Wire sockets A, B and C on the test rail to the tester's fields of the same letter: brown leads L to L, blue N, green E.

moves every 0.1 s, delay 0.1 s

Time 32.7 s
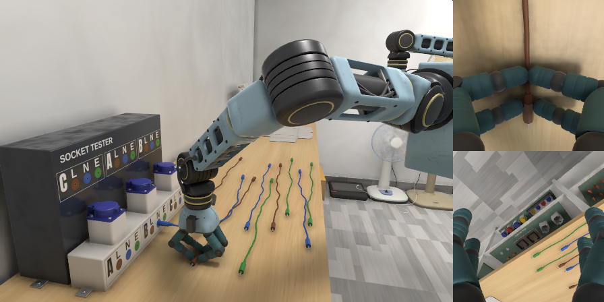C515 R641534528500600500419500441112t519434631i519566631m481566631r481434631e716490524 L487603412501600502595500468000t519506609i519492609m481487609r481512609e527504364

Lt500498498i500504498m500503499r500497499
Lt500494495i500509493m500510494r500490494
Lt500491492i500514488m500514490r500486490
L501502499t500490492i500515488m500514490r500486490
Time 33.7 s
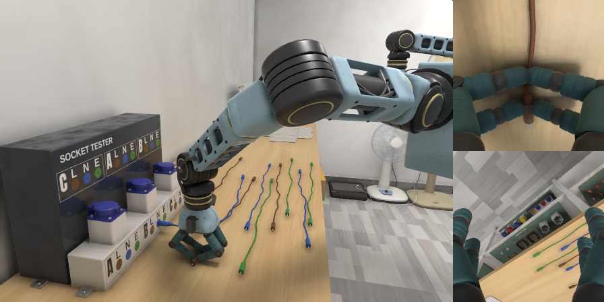C515 R641534528500600500419500441112t519434631i519566631m481566631r481434631e716490524 L487603412501600502595500469000t519505609i519493609m481489608r481510608e527504364

L500483501500502500500
L498477505500513500500
L497477508500525500500
L495480510500535501500
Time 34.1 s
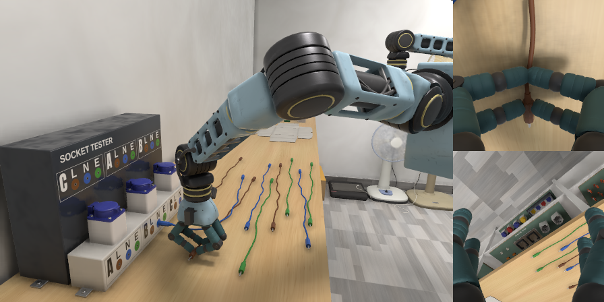C515 R641534528500600500419500441112t519434631i519566631m481566631r481434631e716490524 L487598413501600502592499461000t519505609i519493609m481490608r481510608e528501363

L494484511500539501500
L494488511499541501500
L493490512499541500500
L493493512499541501500
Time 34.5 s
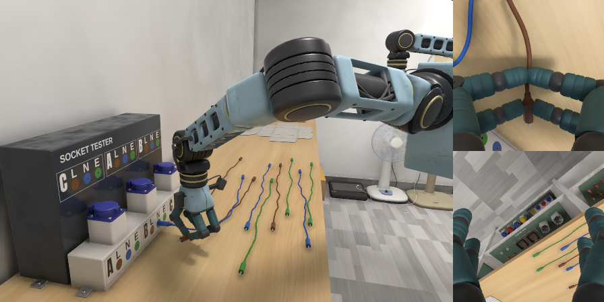C515 R641534528500600500419500441112t519434631i519566631m481566631r481434631e717490524 L484593417501600501564500423000t519505609i519493609m481490608r481510608e527503363

L494495512500540501500
L494501511500541501500
L494506509500541501500
L493512507500541501500
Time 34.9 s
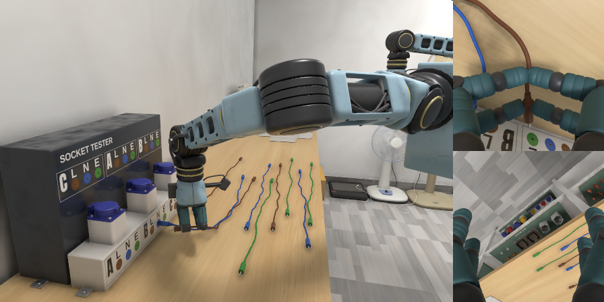C515 R641534528500600500419500441112t519434631i519566631m481566631r481434631e717490524 L482592421500600500519500402000t519505609i519493609m481490608r481510608e526509364

L490514506500539501500
L487514505500529501500
L487512504500518501500
L491507502
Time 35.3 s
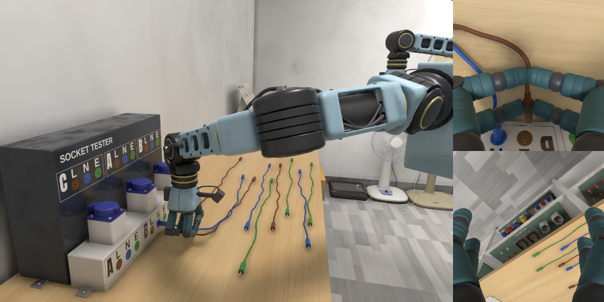C515 R641534528500600500419500441112t519434631i519566631m481566631r481434631e717490524 L478597424500600500477500403000t519505609i519493609m481490608r481510608e524518367

L496503501500503500500
hold
hold
hold
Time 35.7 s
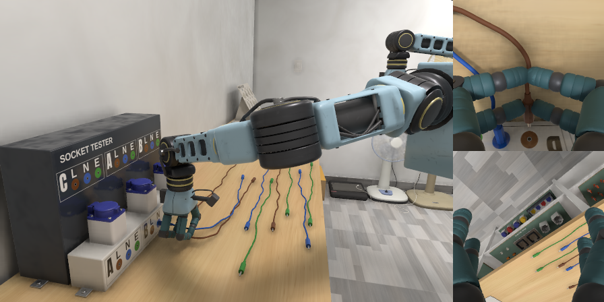C515 R641534528500600500419500441112t519434631i519566631m481566631r481434631e717490524 L476598424500600500472500404000t519505609i519493609m481490608r481510608e524522368

L496498501
L492498502500499501500
L489497503
L489498503m500512491
L491498502
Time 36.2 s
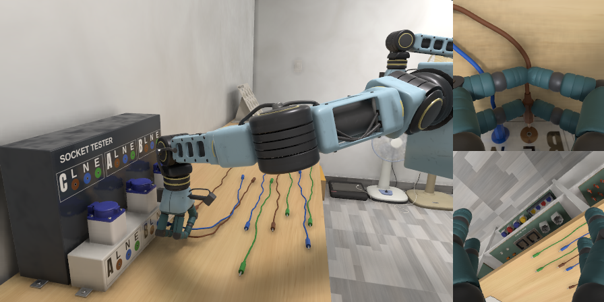C515 R641534528500600500419500441112t519434631i519566631m481566631r481434631e717490524 L473598425500600500473500404000t519505609i519493609m481490608r481510608e524524370

L493499501
L495499501
L496499501
L496499501
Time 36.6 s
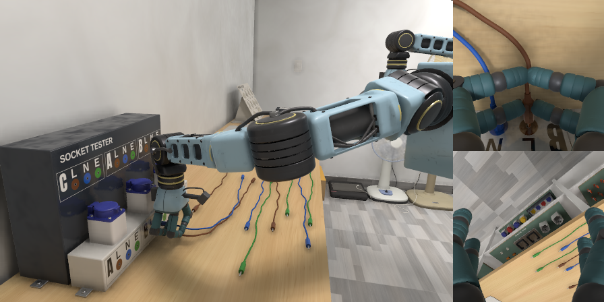C515 R641534528500600500419500441112t519434631i519566631m481566631r481434631e717490524 L470597426500600500473500404000t519505609i519493609m481489608r481510608e523527372

L496499501
hold
hold
hold
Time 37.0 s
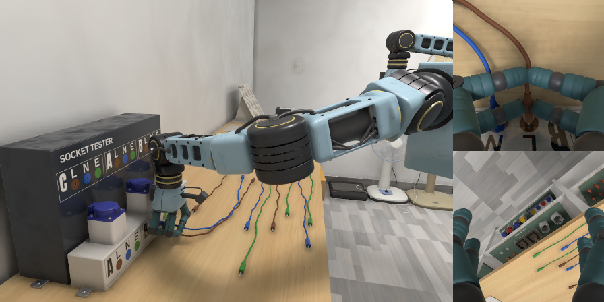C515 R641534528500600500419500441112t519434631i519566631m481566631r481434631e717490524 L469597426499600500473500404000t519505609i519493609m481490608r481510608e523529373

hold
hold
Lt500490491i500516486m500515488r500485488
L500499499t500486486i500521478m500520481r500480481
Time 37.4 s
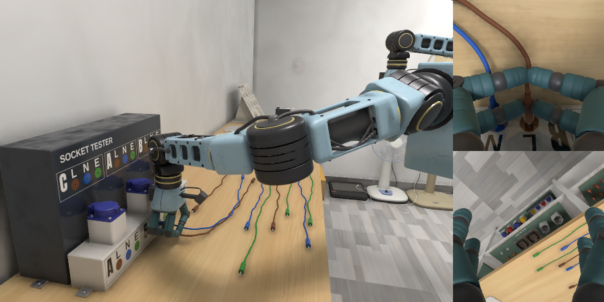C515 R641534528500600500419500441112t519434631i519566631m481566631r481434631e717490524 L469598426499600500473500404000t519505609i519493609m481490608r481510608e523529373

L499500499t500485485i500522476m500521479r500479479
L498500500
L496500501t500486487i500520479m500518483r500482482
L494501501i500520478m500519482r500481482
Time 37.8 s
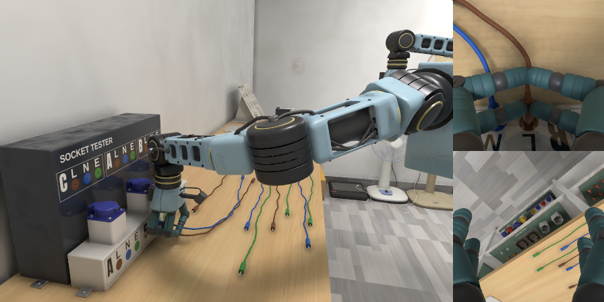C515 R641534528500600500419500441112t519434631i519566631m481566631r481434631e717490524 L468598426499600500473500404000t519505608i519494609m481491607r481509607e523529373

L493501502t500486486
L492502502i500521477m500519481r500481481
L492502501t500485486
L493502501500500499500
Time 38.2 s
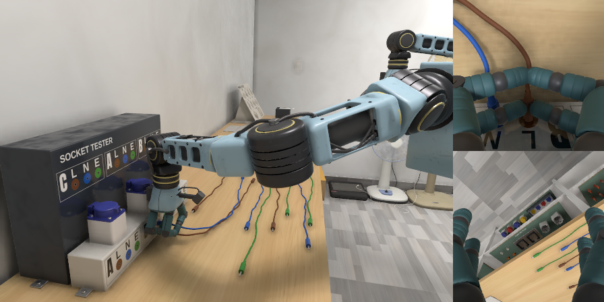C515 R642534528500600500419500441112t519434631i519566631m481566631r481434631e716490524 L467598426499600500474500404000t519505608i519494609m481491607r481509607e523531375

L493502501
L493502501
hold
hold
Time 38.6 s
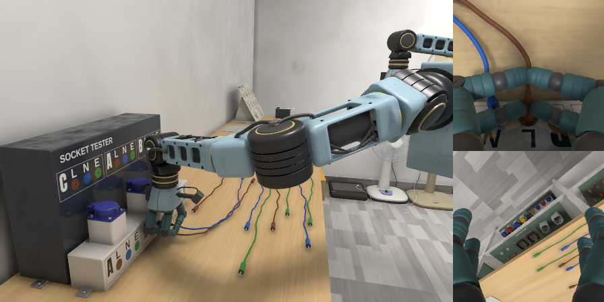C515 R642534528500600500419500441112t519434631i519566631m481566631r481434631e716490524 L467597427499600500474500404000t519505608i519494609m481491607r481509607e522532376

L496502500
L500502499
L503501499
L504501499
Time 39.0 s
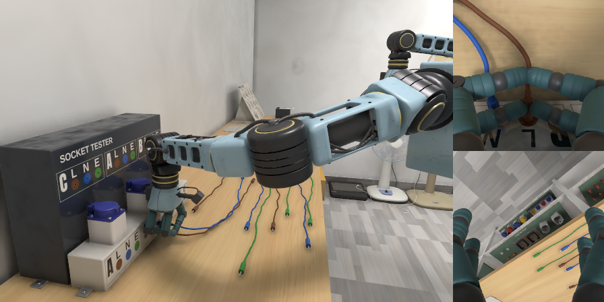C515 R642534528500600500419500441112t519434631i519566631m481566631r481434631e716490524 L467597427498600500474500404000t519505608i519494609m481491607r481509607e523531375

L501501500
L499502500
L498502501
hold
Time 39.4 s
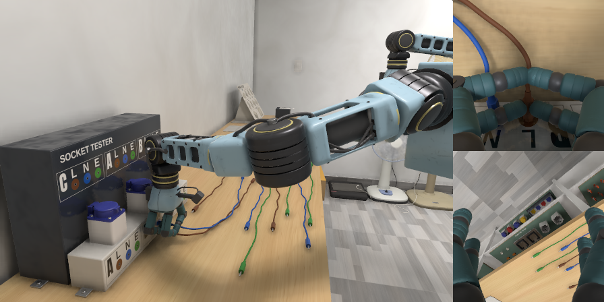C515 R641534528500600500419500441112t519434631i519566631m481566631r481434631e716490524 L467597427499600500474500403000t519505608i519494609m481491607r481509607e522530375

hold
hold
L500502500t500488488i500519480m500517484r500483484
L502501499t500499495i500507491m500507493r500493493
L503493499t500513500i500490499m500492501r500508501
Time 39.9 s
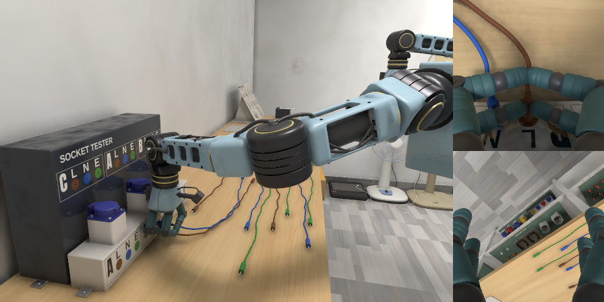C515 R641534528500600500419500441112t519434631i519566631m481566631r481434631e716490524 L467597427499600500474500403000t519505608i519494609m481491607r481509607e523531375

L506483498t500517501i500483501m500486502r500514502
L516473496t500518502i500480502m500484503r500516503
L526469497t500510501i500488502m500489502r500511502
L532473514500500499500t500503500m500496501r500504501
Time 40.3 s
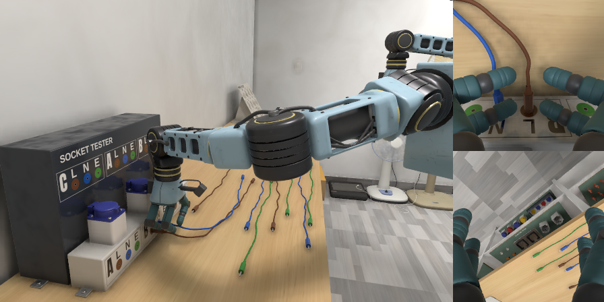C515 R641534528501600500419500441112t519434631i519566631m481566631r481434631e717490524 L469592426499600500474500404027t519522609i519479609m481479609r481521609e523527372

L530479535
L522486554500499498500
L513490564500499498500
L509492568500499498500
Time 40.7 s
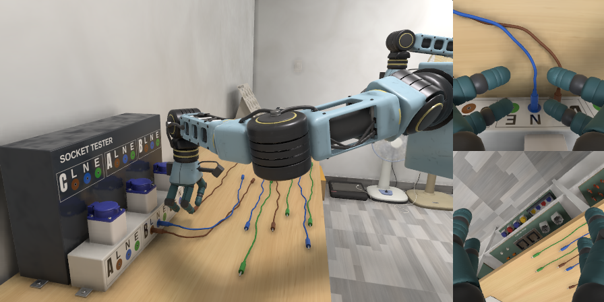C515 R641534528500600500419500441112t519434631i519566631m481566631r481434631e717490524 L479585438500600500474500403031t519523609i519477609m481477609r481523609e522527373

L508492568
L507491563
L506492556500499500500
L505494545
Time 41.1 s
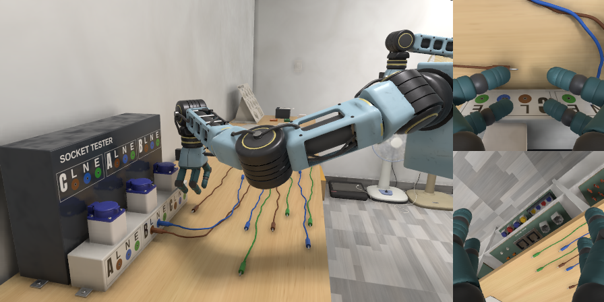C515 R641534528500600500419500441112t519434631i519566631m481566631r481434631e717490524 L481582462502600499475500403030t519523609i519477609m481477609r481523609e520538395

L504496535
L503497521
hold
hold
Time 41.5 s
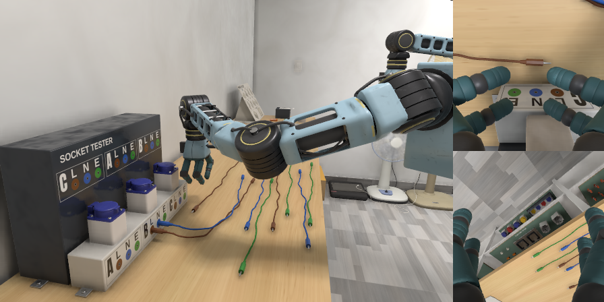C515 R641534529500600500419500441112t519434631i519566631m481566631r481434631e717490524 L482581473503600499476500403030t519523609i519477609m481477609r481523609e520539409

hold
hold
L499509501t500496500i500504500m500504500r500496500
L498518504t500495497i500508496m500508496r500492496
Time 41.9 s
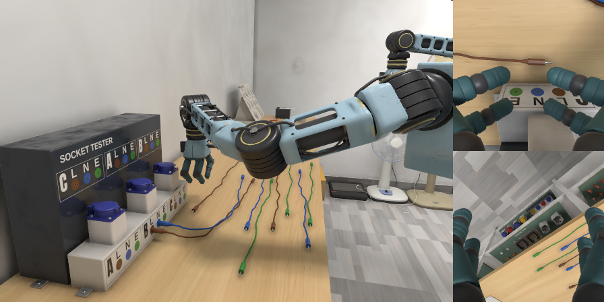C515 R641534528500600500419500441112t519434631i519566631m481566631r481434631e717490524 L482581474502600499476500403030t519523609i519477609m481477609r481523609e520539409

L498527506t500496500i500504500m500504500r500496500
L498530506501500501500t500494497i500510495m500510495r500490495
L499532505t500501501i500499501m500499501r500501501
L499531503t500501501
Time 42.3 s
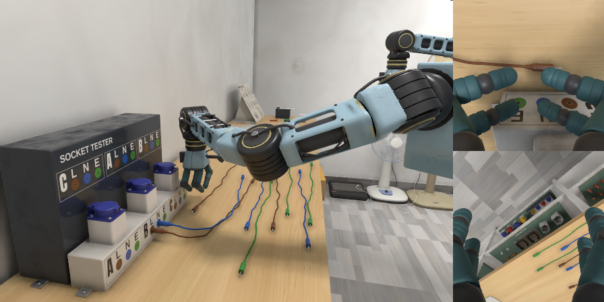C515 R641534529500600500419500441112t519434631i519566631m481566631r481434631e717490524 L481590476502600500476500403016t519517607i519484607m481485607r481515607e521541412

L500528501m500496503r500504503
L500523500i500498502
L501518499i500499501m500499501
L502513499
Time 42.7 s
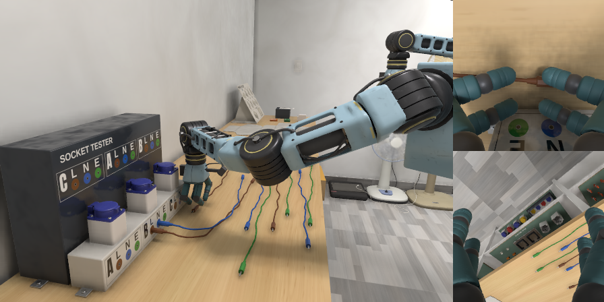C515 R641534528500600500419500441112t519434631i519566631m481566631r481434631e717490524 L480600477502600500476500403022t519519609i519481609m481482609r481518609e523544413

L506507498
L509502497
L512500496
L514500496
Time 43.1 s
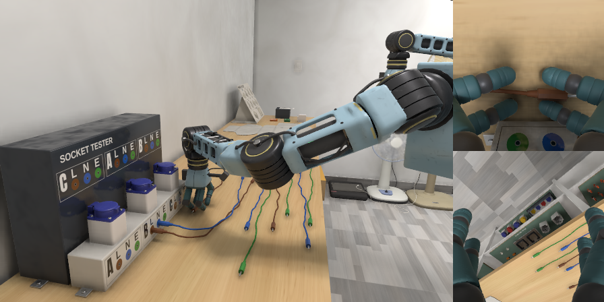C515 R641534528500600500419500441112t519434631i519566631m481566631r481434631e717490524 L482603476502600500476500403022t519519609i519481609m481481609r481519609e524545412

L514500496
L514500496r500501500
L514500496
L513498496
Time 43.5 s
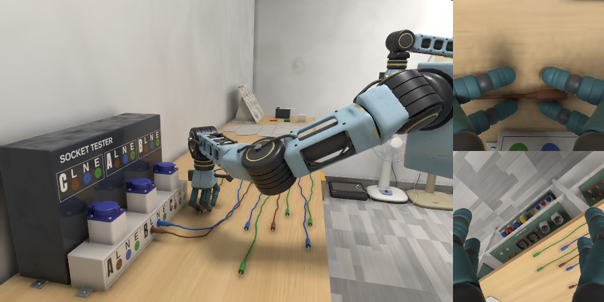C515 R641534528500600500419500441112t519434631i519566631m481566631r481434631e717490524 L487603475501600500476501403022t519519609i519481609m481481609r481519609e524547408

L508490497
L503481499500498499500
L499478500500486500500
L498480500500472500500e497494502
